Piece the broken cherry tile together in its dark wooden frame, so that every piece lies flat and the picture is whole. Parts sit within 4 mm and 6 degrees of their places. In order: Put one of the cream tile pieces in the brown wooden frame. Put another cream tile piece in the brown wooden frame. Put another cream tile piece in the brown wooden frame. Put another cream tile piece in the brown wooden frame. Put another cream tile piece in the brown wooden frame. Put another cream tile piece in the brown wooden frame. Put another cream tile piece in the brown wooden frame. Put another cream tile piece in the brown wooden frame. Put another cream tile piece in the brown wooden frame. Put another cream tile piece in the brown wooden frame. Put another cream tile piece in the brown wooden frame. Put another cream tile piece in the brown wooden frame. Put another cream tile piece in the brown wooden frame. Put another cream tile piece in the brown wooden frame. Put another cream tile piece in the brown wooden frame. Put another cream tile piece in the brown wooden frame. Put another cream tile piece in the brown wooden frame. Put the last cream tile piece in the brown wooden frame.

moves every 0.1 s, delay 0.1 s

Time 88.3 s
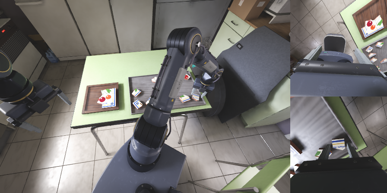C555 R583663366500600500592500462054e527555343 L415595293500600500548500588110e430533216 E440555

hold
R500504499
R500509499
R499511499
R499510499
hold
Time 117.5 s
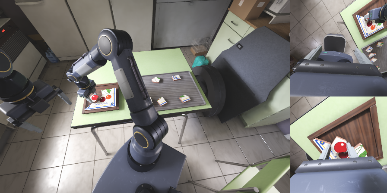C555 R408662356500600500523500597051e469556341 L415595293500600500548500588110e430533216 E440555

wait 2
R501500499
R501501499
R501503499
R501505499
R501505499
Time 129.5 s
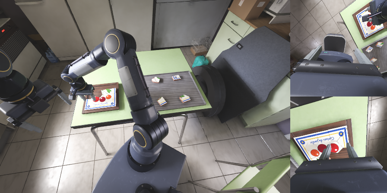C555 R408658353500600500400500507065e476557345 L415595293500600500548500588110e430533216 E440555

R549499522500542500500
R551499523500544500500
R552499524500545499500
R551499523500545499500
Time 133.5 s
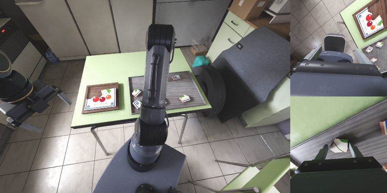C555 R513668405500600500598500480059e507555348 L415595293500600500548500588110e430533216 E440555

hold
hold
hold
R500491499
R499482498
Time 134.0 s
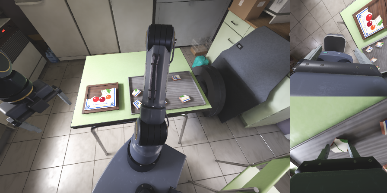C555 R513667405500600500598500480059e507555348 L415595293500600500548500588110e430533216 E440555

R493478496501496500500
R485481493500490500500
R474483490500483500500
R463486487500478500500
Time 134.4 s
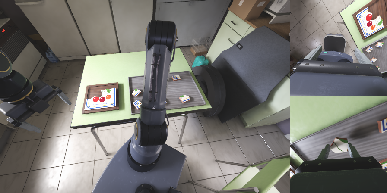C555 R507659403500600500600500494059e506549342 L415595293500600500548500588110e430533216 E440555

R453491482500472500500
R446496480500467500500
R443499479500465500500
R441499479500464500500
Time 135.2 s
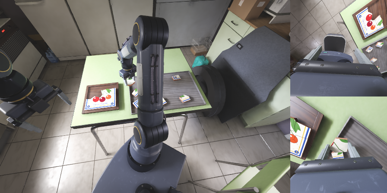C555 R460657386500600500559500580059e496546339 L415595293500600500548500588110e430533216 E440555

R443498479500465501500
R442499479500465501500
R444499479500466500500
R443499479500465500500
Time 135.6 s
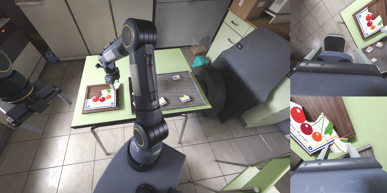C555 R433657376500600500505500600059e487550341 L415595293500600500548500588110e430533216 E440555

R450500482500469500500
R456502484500473501500
R467505487500480501500
R474508489500485501500e484513507
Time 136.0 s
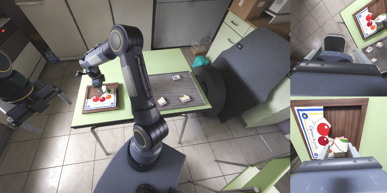C555 R416659370500600500468500595059e477555344 L415595293500600500548500588110e430533216 E440555

R482507492501489500500e488511506
R489505496501493500500
R494502497500496501500
R497501498
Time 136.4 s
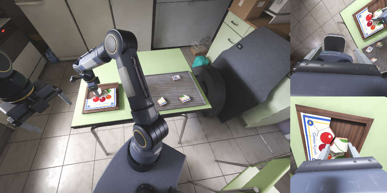C555 R411661368500600500459500591059e473559346 L415595293500600500548500588110e430533216 E440555

R500500499500500500500
R500499499
hold
hold
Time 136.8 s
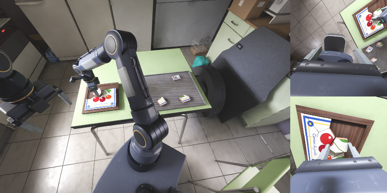C555 R411661368500600500459500591059e473559346 L415595293500600500548500588110e430533216 E440555

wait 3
R501500499
R501502499500499500500
R501504499
R500504498
R501504498
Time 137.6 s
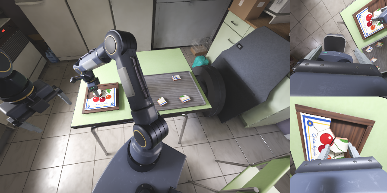C555 R411663368500600500458500591059e472560346 L415595293500600500548500588110e430533216 E440555

R502504497
R502503497
R502502497
R502501498
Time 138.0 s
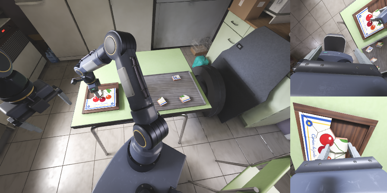C555 R412665367500600500458500591059e472560346 L415595293500600500548500588110e430533216 E440555

hold
hold
hold
R500499499501500500515
R500499499501500500505
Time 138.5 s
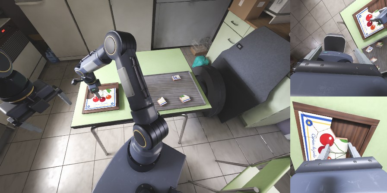C555 R412665367500600500458500591059e472560346 L415595293500600500548500588110e430533216 E440555

R500499499500500500500
hold
hold
hold
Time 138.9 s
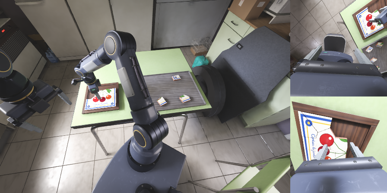C555 R412665367500600500458500591064e472560346 L415595293500600500548500588110e430533216 E440555

hold
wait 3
R501493498
R502487498500501500509
R509482498500502500500
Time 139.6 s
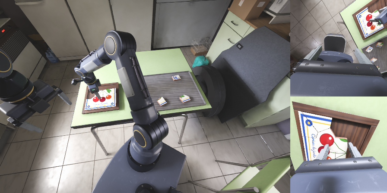C555 R412664367500600500459500591064e473559346 L415595293500600500548500588110e430533216 E440555

R518482498500503500500
R532488498500505500500
R544494497500507500500
R556498496500510500500
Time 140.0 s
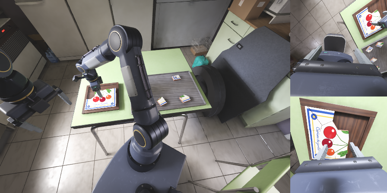C555 R422658367500600500464500593073e483552343 L415595293500600500548500588110e430533216 E440555

R564499495500511500500
R569499495500512500500
R568499495500512500500
R568499495500512499500
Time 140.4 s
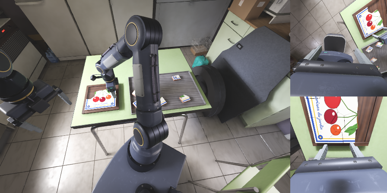C555 R453658366499600500482500598073e499543335 L415595293500600500548500588110e430533216 E440555

R568499496500512499500
R567499495500511500500
R568499495500511500500
R569499495500512499500
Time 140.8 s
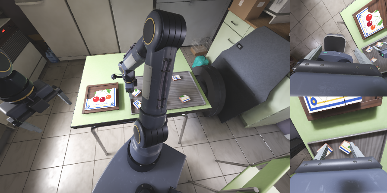C555 R482658365499600500499500600073e510538324 L415595293500600500548500588110e430533216 E440555

R568499495499512499500
R568499495500512500500
R568500495500512500500
R569499495500512499500
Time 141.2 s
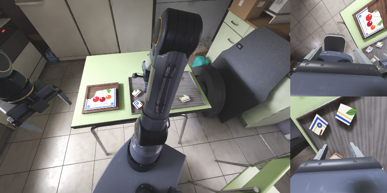C555 R511658363499600500518500598073e514535318 L415595293500600500548500588110e430533217 E440555

R569499496500511499500
R568499495500511499500
R567500495500512500500
R560502496500510500500
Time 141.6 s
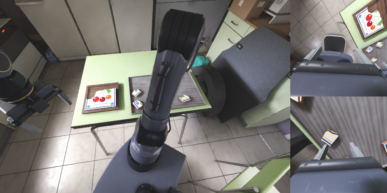C555 R540658362499600500534500594073e516537321 L415595293500600500548500588110e430533216 E440555

R553504496500509499500
R542507497500507499500
R531509497500505499500
R520508498500503499500
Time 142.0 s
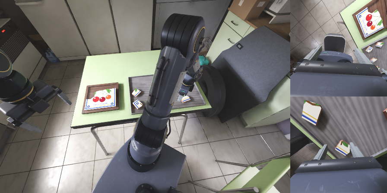C555 R557660362500600500544500590073e520542329 L415595293500600500548500588110e430533216 E440555

R514505498501502500500
R507503499501502500500
R504501499
hold
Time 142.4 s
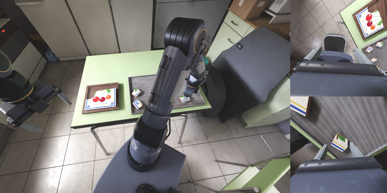C555 R562663361500600500547500588073e522544331 L415595293500600500548500588110e430533216 E440555

hold
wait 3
R499499499
hold
hold
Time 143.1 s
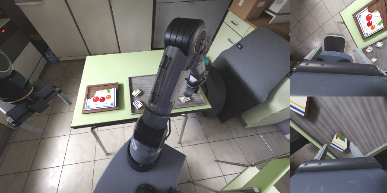C555 R562663361500600500547500588073e522544331 L415595293500600500548500588110e430533216 E440555

hold
R499505500
R499510500
R499511499
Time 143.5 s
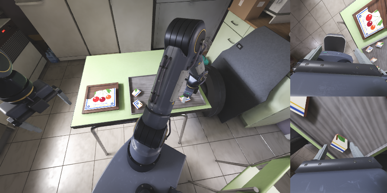C555 R562665362500600500547500588073e523545332 L415595293500600500548500588110e430533216 E440555

R500509499
R500505499
hold
hold
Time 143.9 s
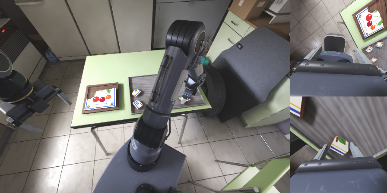C555 R562668362500600500547500588073e523546334 L415595293500600500548500588110e430533216 E440555

R500499499500500500478
hold
hold
hold
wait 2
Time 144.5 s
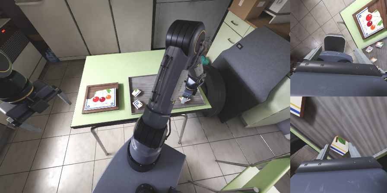C555 R562668362500600500547500588061e523546334 L415595293500600500548500588110e430533216 E440555

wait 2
R500491499
R499483499
R492479499500502500500
R482481500500506500500
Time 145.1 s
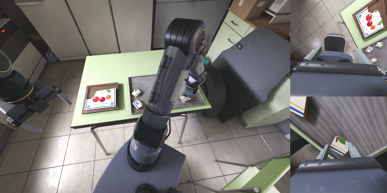C555 R559661362500600500549500587061e521543330 L415595293500600500548500588110e430533216 E440555

R469484500500510500500
R457486501500514500500
R444491502500517500500
R437496502500520501500
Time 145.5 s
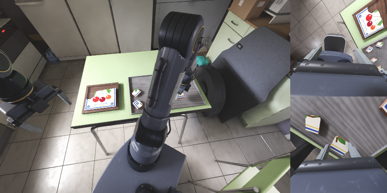C555 R539657362501600500566499575061e515537321 L415595293500600500548500588110e430533216 E440555

R434499502500521501500
R432499502500522501500
R434499502500522500500
R432499502500523501500
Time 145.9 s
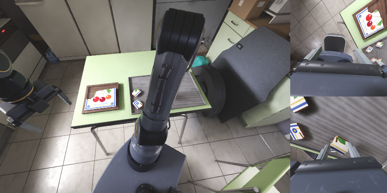C555 R514657363501600500584499554061e514535317 L415595293500600500548500588110e430533216 E440555

R432499502500522501500
R432499502500522501500
R433499502500522501500
R433499501500523501500e484508522
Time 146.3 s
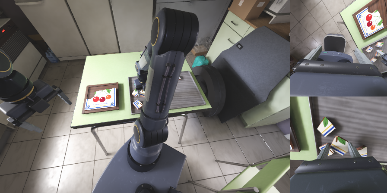C555 R481657364500600500598500521061e509536322 L415595293500600500548500588110e430533216 E440555

R432499502500523500500e479510523
R432499502500522500500e472511523
R432499502500522501500
R433498502501522501500
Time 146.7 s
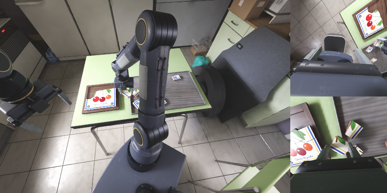C555 R456657365501600500600499492061e498541331 L415595293500600500548500588110e430533216 E440555

R433499502501522501500
R433499502500522501500
R433499502500522501500
R435499502500521500500
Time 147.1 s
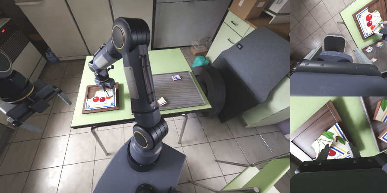C555 R427657365500600500592500460061e479548336 L415595293500600500548500588110e430533216 E440555

R441500501501519500500
R450502501501516501500
R460505501501513501500
R470507501500510501500e477518504
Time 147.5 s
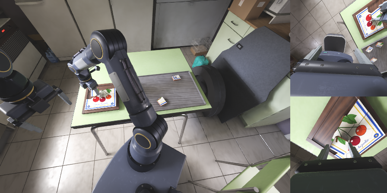C555 R405658366500600500579500439061e463556336 L415595293500600500548500588110e430533216 E440555

R479507500500507501500e484515504
R487506500500504500500
R494503499
R497500500501501500500
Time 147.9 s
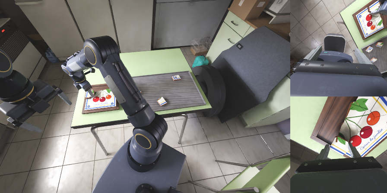C555 R398661366500600500575499434061e457560337 L415595293500600500548500588110e430533216 E440555

hold
R500499499
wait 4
R502499499
hold
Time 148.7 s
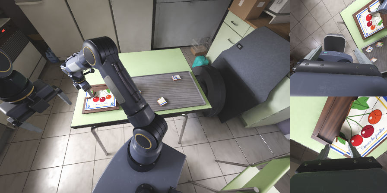C555 R398661366500600500574500433061e457560337 L415595293500600500548500588110e430533216 E440555

hold
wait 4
R500500498
R499502498
R500504499
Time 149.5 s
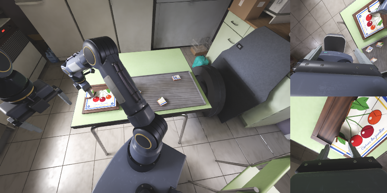C555 R398662366500600500574500433061e457560337 L415595293500600500548500588110e430533216 E440555

R500504499
R502504499
R502504498
R502503498
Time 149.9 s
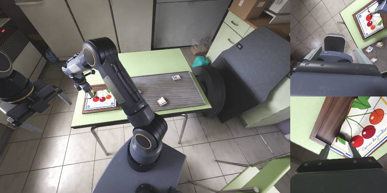C555 R398664366500600500574500433061e456561337 L415595293500600500548500588110e430533216 E440555

R500502498
hold
R500499499
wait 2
R501499499500500501515
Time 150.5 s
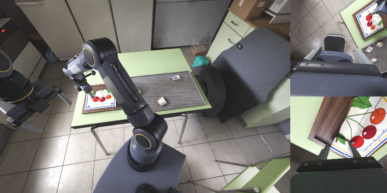C555 R398665366500600500574500433061e456562337 L415595293500600500548500588110e430533216 E440555

R501499499500500501505
R500499499500500500500
hold
hold
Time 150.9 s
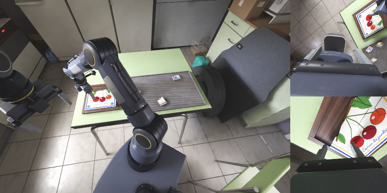C555 R398665366500600500574500433073e456562337 L415595293500600500548500588110e430533216 E440555

R501499499
hold
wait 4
R500493499
R502487499500499500485
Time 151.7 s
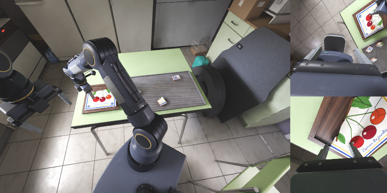C555 R398665365500600500574500433066e456561337 L415595293500600500548500588110e430533216 E440555

R508482501500496500500
R517483504500492500500
R530488508500487500500
R542494511500481500500
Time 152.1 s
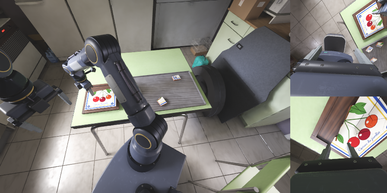C555 R403658367500600500580500440051e463556337 L415595293500600500548500588110e430533216 E440555

R554498514500475500500
R560499515500471500500
R564499516500470500500
R565499517500469499500
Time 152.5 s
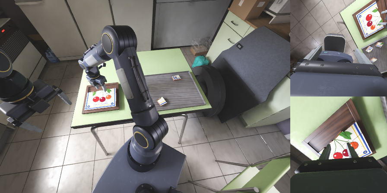C555 R426658374499600500597501474051e481550340 L415595293500600500548500588110e430533216 E440555

R563499516500470499500
R565499517500469500500
R564499516500470500500
R565499516500469499500
